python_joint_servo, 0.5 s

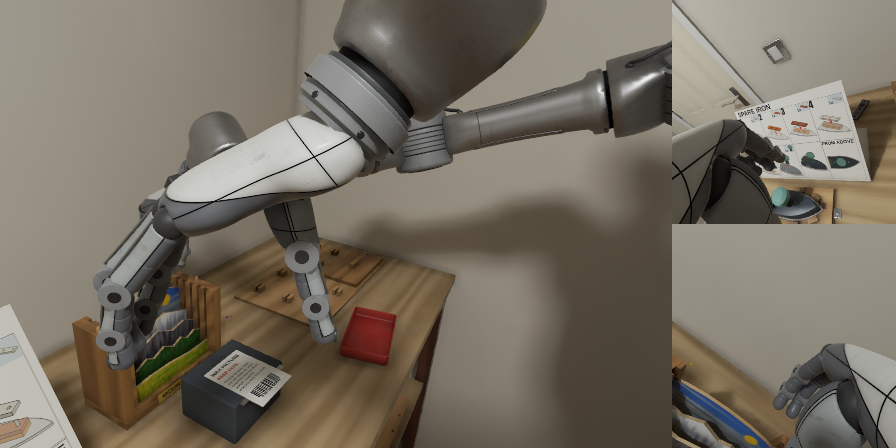R joints 53 47 -53 67 35 -68 70, 809 -443 217, -1 -1 -100, 80 -59 -1, 37, tips 14 24 134, 25 77 136, 7 78 135, -11 78 131. L joints 108 35 -102 86 -105 59 -97, 674 -17 370, 0 0 -100, -100 0 0, 104, tips 9 10 133, 25 -112 135, 6 -113 135, -11 -113 131. Torso joints 897. Base. Camera 662 222 534, -20 -92 -35, -98 18 9
right.servo_j([0.916, 0.819, -0.916, 1.165, 0.611, -1.191, 1.227])
right.gripper.move(0.037)
right.move_thumb(0.014, 0.024, 0.134)
right.move_index(0.025, 0.077, 0.136)
right.move_middle(0.007, 0.078, 0.135)
right.move_ring(-0.011, 0.078, 0.131)
left.servo_j([1.877, 0.602, -1.773, 1.500, -1.837, 1.023, -1.700])
left.gripper.move(0.104)
left.move_thumb(0.009, 0.010, 0.133)
left.move_index(0.025, -0.112, 0.135)
left.move_middle(0.006, -0.113, 0.135)
left.move_ring(-0.011, -0.113, 0.131)
torso.move(0.897)
base.move(0.000, 0.000, 0.000)

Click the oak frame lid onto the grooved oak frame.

right.servo_j([0.671, 1.064, -0.854, 1.473, 0.606, -1.153, 1.287])
right.move_index(0.025, 0.078, 0.135)
left.servo_j([1.877, 0.604, -1.773, 1.499, -1.836, 1.023, -1.702])
torso.move(0.896)
